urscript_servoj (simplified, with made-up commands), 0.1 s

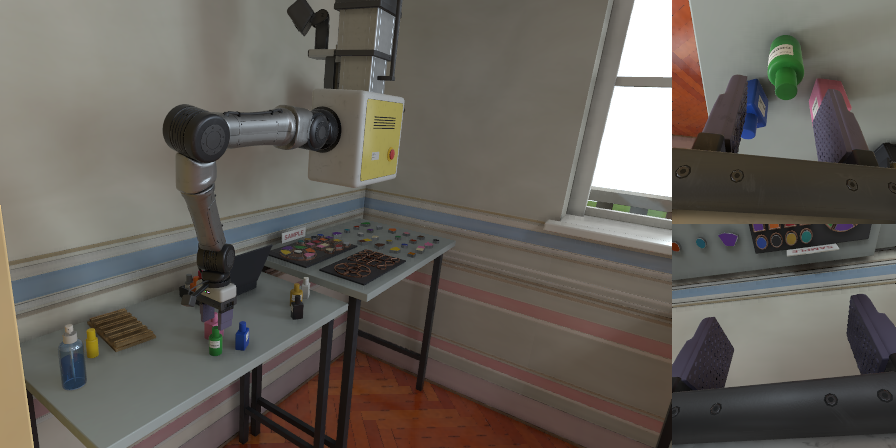R joints 121 73 -84 140 -57 105 -109, 281 -300 1420, 0 0 -100, 0 100 0, 94. L joints 3 93 -83 117 24 -26 -24, 99 507 932, 0 0 -100, 100 -5 0, 55. Torso joints 560. Base. Camera -643 1210 1476, 48 -84 -26, -85 -52 7
right: servoj([2.1060, 1.2827, -1.4690, 2.4351, -0.9883, 1.8364, -1.8997])
right: rq_move(0)
left: servoj([0.0554, 1.6311, -1.4492, 2.0461, 0.4143, -0.4464, -0.4189])
left: rq_move(105)
set_torso([0.560])
set_base([0.000, 0.000, 0.0000])

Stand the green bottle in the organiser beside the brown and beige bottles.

right: servoj([2.1065, 1.2831, -1.4687, 2.4344, -0.9880, 1.8377, -1.9006])
left: servoj([0.0542, 1.6016, -1.4467, 2.0165, 0.4171, -0.4470, -0.4249])
left: rq_move(214)
set_base([0.000, 0.000, -0.0001])
